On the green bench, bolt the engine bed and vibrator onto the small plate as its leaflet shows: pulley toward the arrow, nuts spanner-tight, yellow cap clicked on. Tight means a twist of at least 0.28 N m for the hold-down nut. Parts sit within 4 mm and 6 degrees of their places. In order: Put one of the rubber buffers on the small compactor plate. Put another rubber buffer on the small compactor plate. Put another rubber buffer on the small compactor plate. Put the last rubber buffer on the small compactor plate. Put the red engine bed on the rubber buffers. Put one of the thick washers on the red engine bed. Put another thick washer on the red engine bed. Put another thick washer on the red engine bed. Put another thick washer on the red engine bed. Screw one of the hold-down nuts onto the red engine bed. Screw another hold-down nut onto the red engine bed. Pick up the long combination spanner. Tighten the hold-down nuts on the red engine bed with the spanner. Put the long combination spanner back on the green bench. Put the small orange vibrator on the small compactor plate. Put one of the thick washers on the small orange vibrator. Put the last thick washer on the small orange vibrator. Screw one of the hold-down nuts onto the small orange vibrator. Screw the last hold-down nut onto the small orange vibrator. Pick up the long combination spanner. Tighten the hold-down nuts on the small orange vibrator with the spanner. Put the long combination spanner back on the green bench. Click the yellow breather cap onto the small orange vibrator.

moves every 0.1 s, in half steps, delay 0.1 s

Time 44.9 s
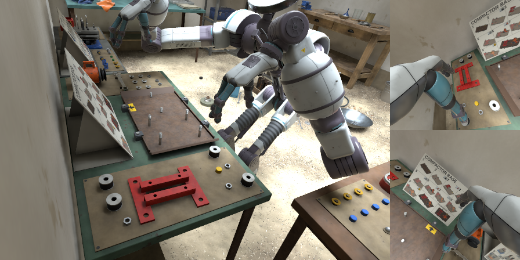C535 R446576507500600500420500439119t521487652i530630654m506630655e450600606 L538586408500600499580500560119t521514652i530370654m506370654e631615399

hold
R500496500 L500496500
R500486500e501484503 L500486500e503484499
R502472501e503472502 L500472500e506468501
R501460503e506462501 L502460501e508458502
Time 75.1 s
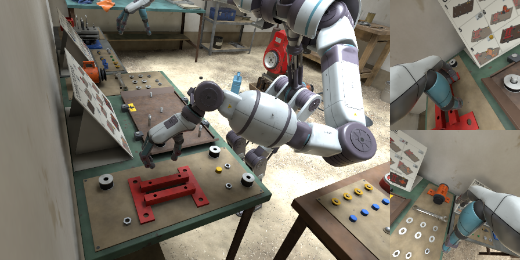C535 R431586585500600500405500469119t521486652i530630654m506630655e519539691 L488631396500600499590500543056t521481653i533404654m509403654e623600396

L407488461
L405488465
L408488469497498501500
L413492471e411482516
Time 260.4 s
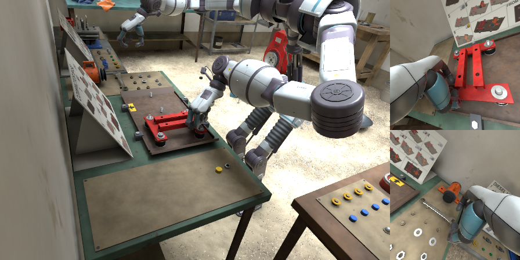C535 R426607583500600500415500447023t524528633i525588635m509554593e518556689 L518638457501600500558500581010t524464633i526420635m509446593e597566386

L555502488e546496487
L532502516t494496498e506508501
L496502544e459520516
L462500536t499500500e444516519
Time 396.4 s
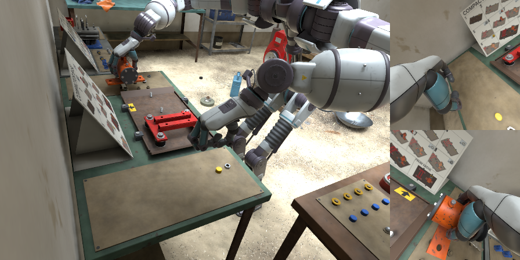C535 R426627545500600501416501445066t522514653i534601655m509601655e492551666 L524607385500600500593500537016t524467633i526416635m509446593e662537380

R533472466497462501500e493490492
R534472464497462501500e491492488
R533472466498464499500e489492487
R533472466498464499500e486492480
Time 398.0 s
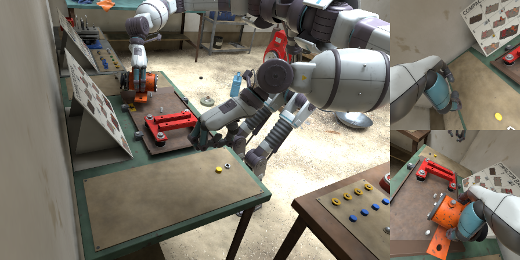C535 R452626515499600501515501401066t522514653i534601655m509601655e480554647 L524607385500600500593500537016t524467633i526416635m509446593e662537380

R530474471500468500500e481502460
R527474476500472500500e484500463
R519478483500480500500e487500470
R514480487500488500500e491498479
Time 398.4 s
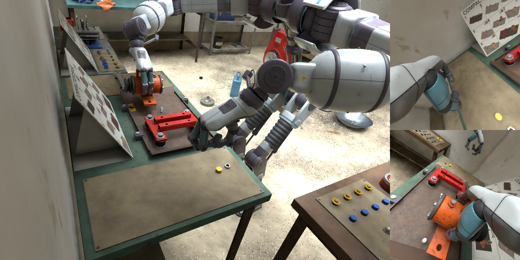C535 R457626509500600500539500408066t522514653i534601655m509601655e476556639 L524607385500600500593500537016t524467633i526416635m509446593e662537380

R510482494500492500500e493496487
Re497494494
Re497492496
Re498490499
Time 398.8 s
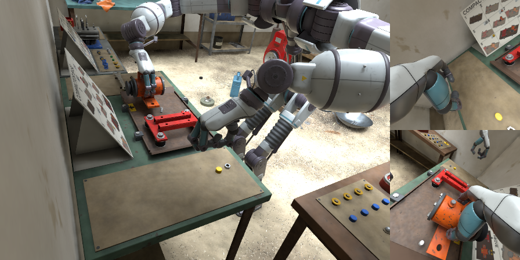C535 R459627507500600500545500411066t522514653i534601655m509601655e475557636 L524607385500600500593500537016t524467633i526416635m509446593e662537380

Re498490499
Re498490499
R504474500e498492499
R508474502e498492499
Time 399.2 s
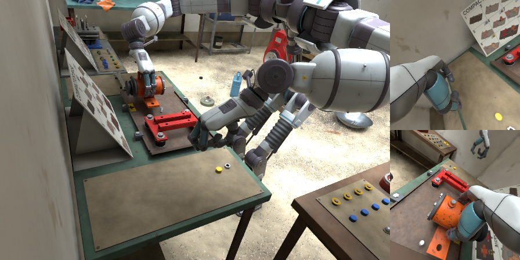C535 R459627507500600500545500411066t522514653i534601655m509601655e475557636 L524607385500600500593500537016t524467633i526416635m509446593e662537380

Re499490502
Re498490499
Re497492498
R504474500e497494496
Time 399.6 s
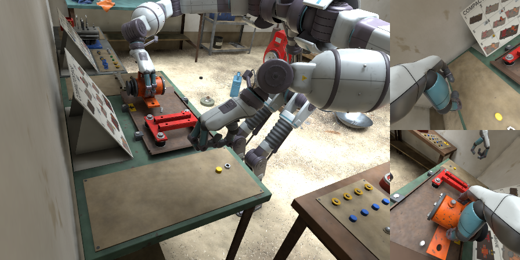C535 R459627507500600500545500411066t522514653i534601655m509601655e475557636 L524607385500600500593500537016t524467633i526416635m509446593e662537380

Re498492499
Re497490498
Re498490499
R510474506e500492504
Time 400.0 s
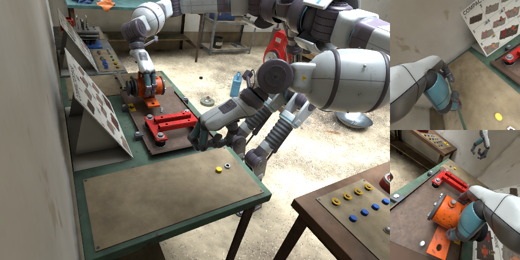C535 R459627507500600500545500411066t522514653i534601655m509601655e475557636 L524607385500600500593500537016t524467633i526416635m509446593e662537380

R517476510499500497500e503494511
R525478516497500496500e506494517
R529476518497498496500e509494521
R529478518497498496500e509494521
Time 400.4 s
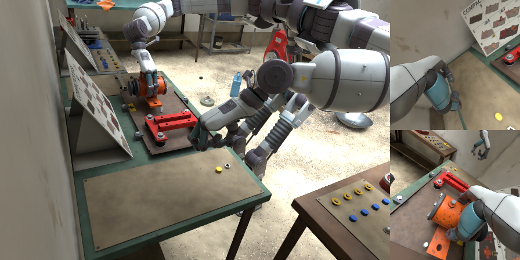C535 R462627509501600499545499411066t522514653i534601655m509601655e476557638 L524607385500600500593500537016t524467633i526416635m509446593e662537380

R527478517e509494521
R523480513498500499500e506494517
R517480510e503494511
R510482506e502494505
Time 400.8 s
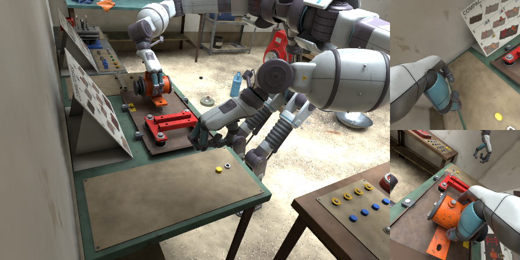C535 R467628512503600498546497411066t522514653i534601655m509601655e479558643 L524607385500600500593500537016t524467633i526416635m509446593e662537380

R505482503e500494500
Re498494499
Re497494498
Re498492499
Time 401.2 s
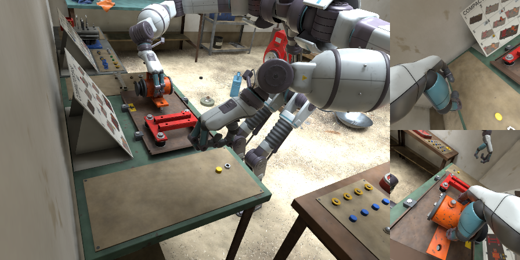C535 R468629513503600498546497411066t522514653i534601655m509601655e479558643 L524607385500600500593500537016t524467633i526416635m509446593e662537380

Re498490499
Re498492499
Re498492499
Re498492499
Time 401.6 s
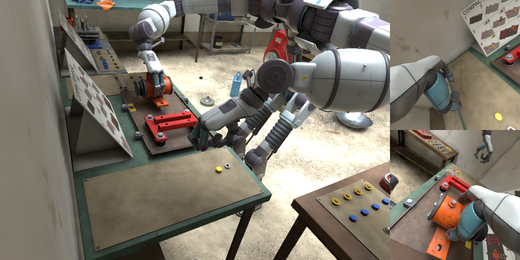C535 R468629513503600498546497411066t522514653i534601655m509601655e479558643 L524607385500600500593500537016t524467633i526416635m509446593e662537380

R503480499e498494499
R504486500e498496499
R503488502e498496499
R503486502e500498500
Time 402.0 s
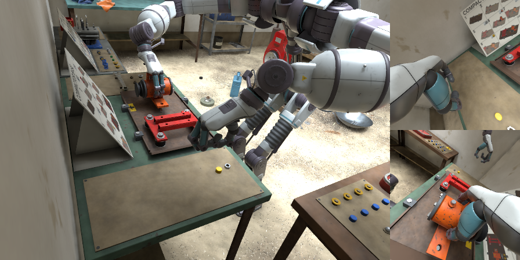C535 R468630513503600498546497411066t522514653i534601655m509601655e479559643 L524607385500600500593500537016t524467633i526416635m509446593e662537380

R503484502e500496500
R504486500e498492499
R504486500e498494499
R504486500e498494499
